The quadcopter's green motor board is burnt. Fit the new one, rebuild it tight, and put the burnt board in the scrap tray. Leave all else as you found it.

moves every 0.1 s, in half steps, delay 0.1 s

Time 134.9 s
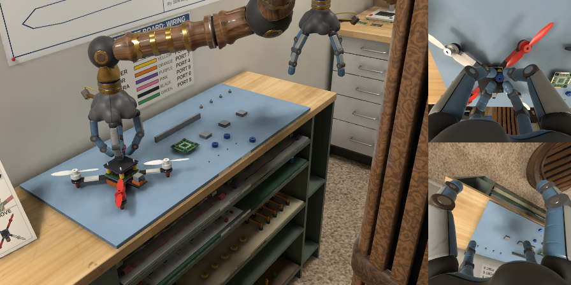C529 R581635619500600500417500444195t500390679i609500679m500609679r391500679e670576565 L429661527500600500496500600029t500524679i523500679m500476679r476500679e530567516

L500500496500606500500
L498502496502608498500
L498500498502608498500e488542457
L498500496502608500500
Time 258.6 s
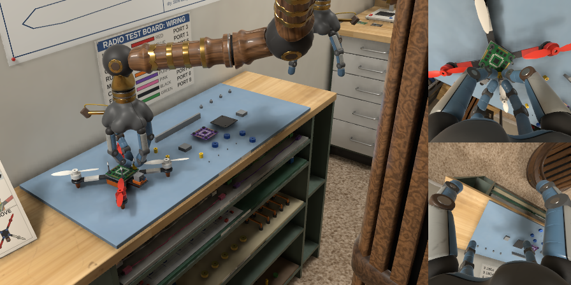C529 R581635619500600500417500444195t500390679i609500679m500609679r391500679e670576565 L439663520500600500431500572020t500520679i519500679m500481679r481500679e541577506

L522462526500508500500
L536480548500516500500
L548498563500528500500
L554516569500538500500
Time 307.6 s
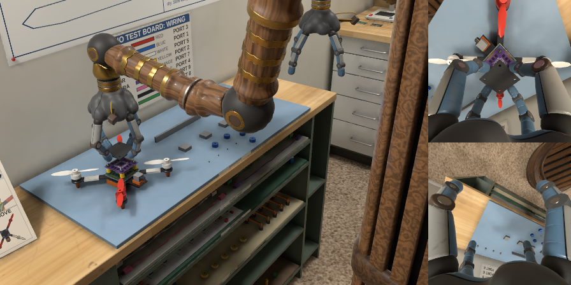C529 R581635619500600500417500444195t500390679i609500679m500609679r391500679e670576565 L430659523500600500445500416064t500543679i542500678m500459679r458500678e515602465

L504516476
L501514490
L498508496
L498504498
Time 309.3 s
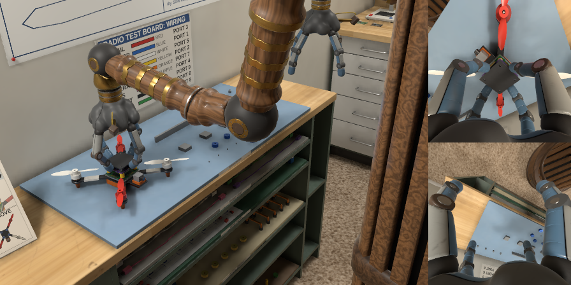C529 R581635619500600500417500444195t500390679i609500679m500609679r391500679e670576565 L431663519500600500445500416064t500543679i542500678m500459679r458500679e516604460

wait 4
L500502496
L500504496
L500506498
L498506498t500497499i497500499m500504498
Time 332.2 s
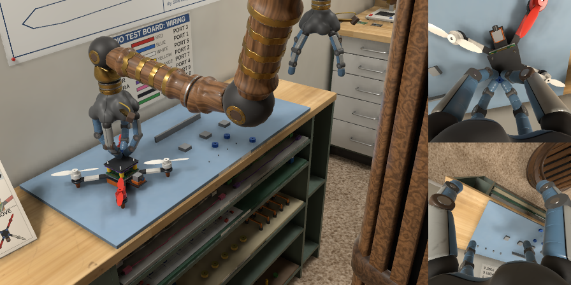C529 R581635619500600500417500444195t500390679i609500679m500609679r391500679e670576565 L429661528500600500464500407015t500517678i517500678m500483679r482501679e515601468

L497500494502598500500
L497500494502598500500
L497500494500598500500
L496500496500598500500e490498499
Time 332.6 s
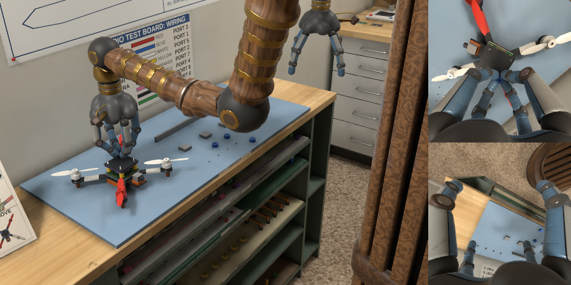C529 R581635619500600500417500444195t500390679i609500679m500609679r391500679e670576565 L429661527501600500414501449015t500517678i516501678m500483679r482500679e513602465

L496500496500598502500
L496500496502598502500
L496500496502596500500t500493496m501512493
L496500496500572500500t500497498i495501497m501506497r505499497
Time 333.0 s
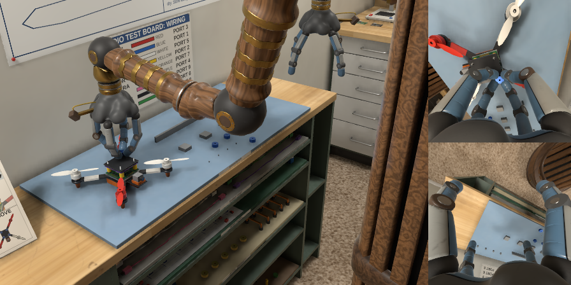C529 R581635619500600500417500444195t500390679i609500679m500609679r391500679e670576565 L429661527500600500402500521015t500517678i516501678m500483679r482500679e511602463

L496498496500536500500t500500499i500499500m500500501r499500500
L496498496500512500500t500501500i501500500m500499500
Lt500501500i502500500m500498500r499500500
Lt500502500i503501500m501498499r499500499
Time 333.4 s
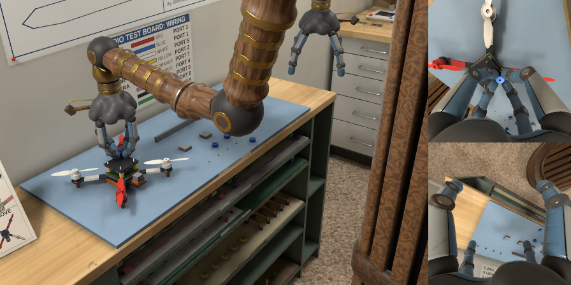C529 R581635619500600500417500444195t500390679i609500679m500609679r391500679e670576565 L429661527501600500411501546018t500518678i517500678m500481680r480500679e509602462

Lt500503500i504500500m501497499r497500499
Lt500503500i504500500m500496499r496500499
Lm500497500
L500498498502474500500i502500500m500497500r499500500
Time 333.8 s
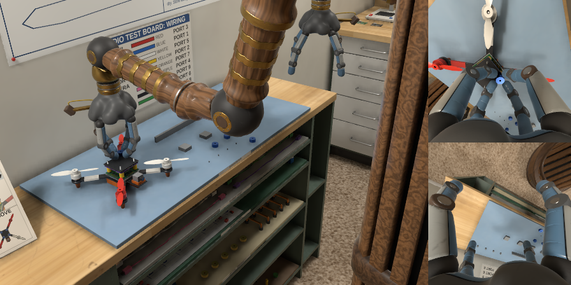C529 R581635619500600500417500444195t500390679i609500679m500609679r391500679e670576565 L429661527501600500411501545024t500521678i521501678m500478679r477500678e509602462

L500498498500434500500t500501500i502500500
L500498498500408500500t500502501m500499500e508496519
L500498498500402500500
L502500498500402500500
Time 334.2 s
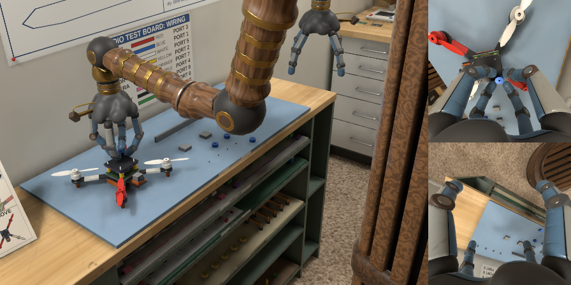C529 R581635619500600500417500444195t500390679i609500679m500609679r391500679e670576565 L429661527500600500400500495028t500523679i523501678m500476679r476500678e511602464

L500498498500402500500
L500498498500402500500r500500501e508492523
L500498498500402500500i500499501
L500500498500402498500
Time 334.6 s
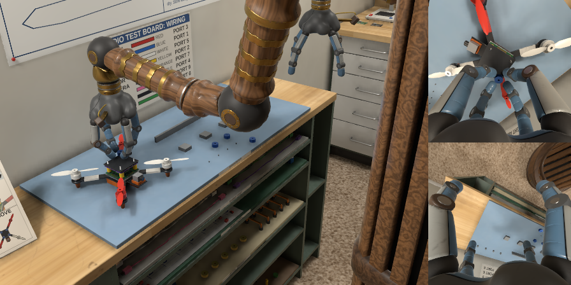C529 R581635619500600500417500444195t500390679i609500679m500609679r391500679e670576565 L429661527500600501430501429028t500524679i523501678m500476679r476500679e513602466

L500500496498402498500
L500498498498402500500
L500498498500400500500e513490529
L500498498500398500500
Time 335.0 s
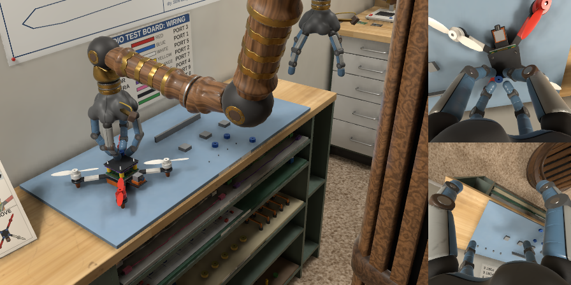C529 R581635619500600500417500444195t500390679i609500679m500609679r391500679e670576565 L429661527500600500508500400028t500524679i524500679m500476679r476500679e516600471

L500500498500398500500
L500500498500398500500
L500498498500398498500e513486535
L500498496500398498500
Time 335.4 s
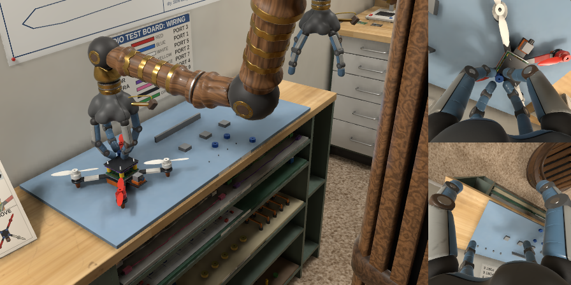C529 R581635619500600500417500444195t500390679i609500679m500609679r391500679e670576565 L429661527500600501576500435028t500524679i524500679m500476679r476500679e520599476

L500498498498396500500
L500498498498394500500e516478544
L500498498500394500500
L500500496500392500500
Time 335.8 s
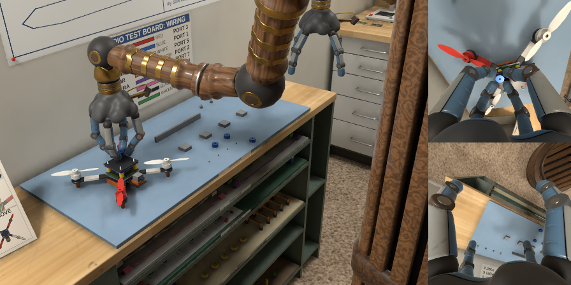C529 R581635619500600500417500444195t500390679i609500679m500609679r391500679e670576565 L429661528500600501600499509028t500524679i524500679m500476679r476500679e524595484

L498500496498392500500e517468554
L500498498498392500500
L500498498498392500500
L500498498500392500500
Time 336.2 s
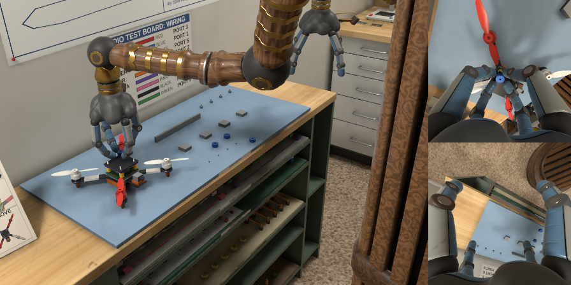C529 R581635619500600500417500444195t500390679i609500679m500609679r391500679e670576565 L429661527501600501568499573028t500524679i524500679m500476679r476500679e527590492

L500498498500392500500
L500498498498392500500e507452555
L500498498498392500500
L500498498498392500500
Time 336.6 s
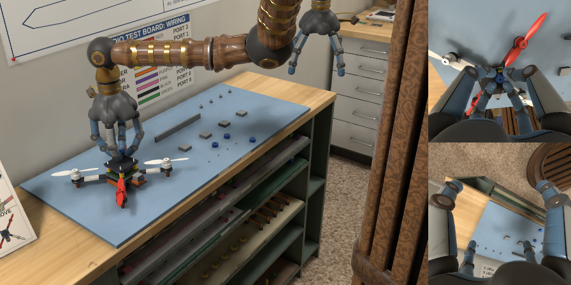C529 R581635619500600500417500444195t500390679i609500679m500609679r391500679e670576565 L429661528501600501492499600028t500524679i524500679m500476679r476500679e530581503

L498498496498394500500
L498498498498394500500
L500498498498392500500
L500498498498394500500
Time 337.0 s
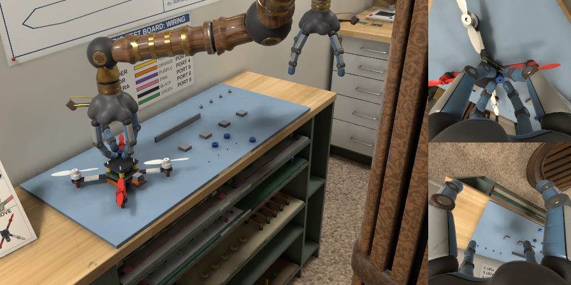C529 R581635619500600500417500444195t500390679i609500679m500609679r391500679e670576565 L429661528501600501422500562028t500524679i524500679m500476679r476500679e530571513

L498498498498410500500t500496500i495500500m500504500r505500500
L498498498498446502500t500495500i494500500m500505500r506500500
L500498498500480502500t500494500i494500500m500505500r506500500
L500498496500496500500t500494500i494500500m500506500r506500500
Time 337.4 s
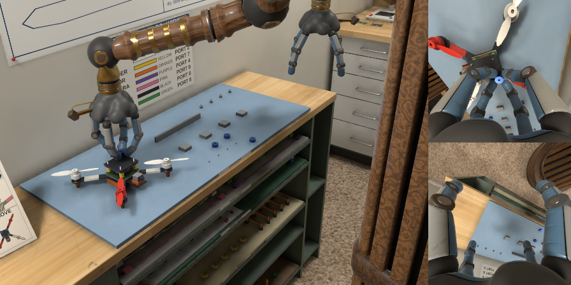C529 R581635619500600500417500444195t500390679i609500679m500609679r391500679e670576565 L429661528500600500401500512021t500520679i520500680m500479679r480500680e529562519

Lt500494499i498500499m500501499r502499499
Lt500498498i495500497m500504497r505499497
L500500496500500500500t500495496i490500494m500509494r510500494
Lt500493495i486500492m500514492r514500492
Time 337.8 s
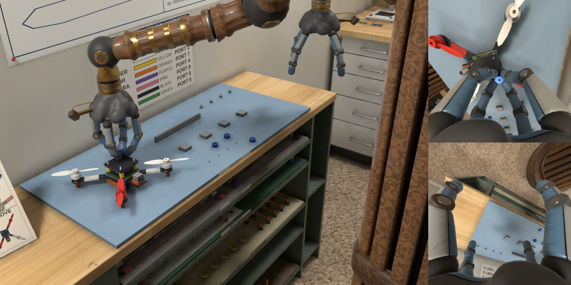C529 R581635619500600500417500444195t500390679i609500679m500609679r391500679e670576565 L429661528500600500401500512017t500517679i518500679m500480679r481500679e529562520

Li487500493m500513494
L500498498500514500500
L500498498500552500500
L500498498500588500500
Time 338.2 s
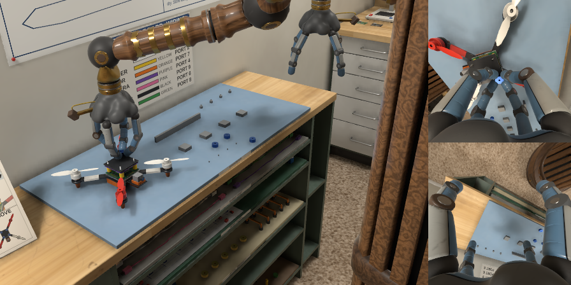C529 R581635619500600500417500444195t500390679i609500679m500609679r391500679e670576565 L429661528500600500404500529016t500517678i517500679m500481679r482501679e529565518

L498500498502604500500
L498500498502608500500
L500500496502608500500e498542462
L500500496502608500500
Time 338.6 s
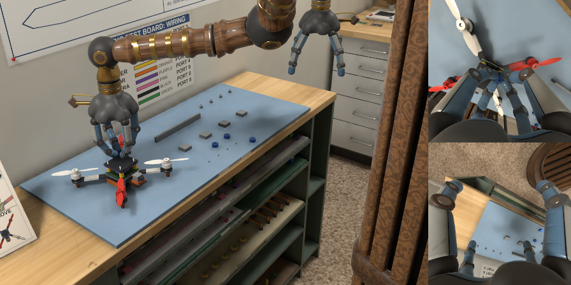C529 R581635619500600500417500444195t500390679i609500679m500609679r391500679e670576565 L429661528500600500454500589016t500517678i517500679m500481679r482501679e530575509

L500500498502608500500
L500500498500608500500
L500500496500608500500
L500500496502610498500r513498493
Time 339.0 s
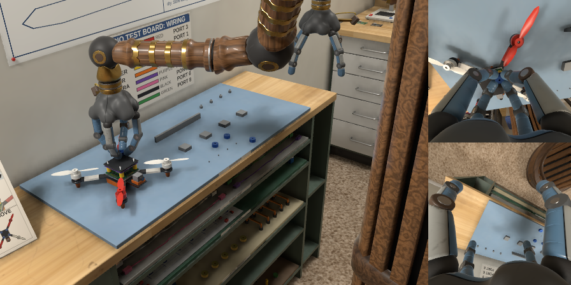C529 R581635619500600500417500444195t500390679i609500679m500609679r391500679e670576565 L429661528500600499524501597016t500517678i517500679m500481679r482501679e530582502

L500500496502610498500
L500500496502608498500e482530456
L500500496502608500500
L500500496502608500500
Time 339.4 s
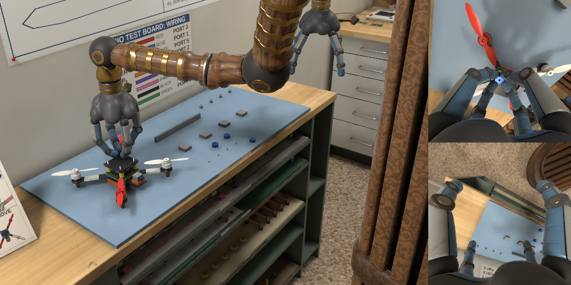C529 R581635619500600500417500444195t500390679i609500679m500609679r391500679e670576565 L429661528500600500592500538016t500517678i517500679m500481679r482501679e526593488

L501498494502608498500
L499500494502608498500e477516468
L498500496502606500500
L498498496500602500500
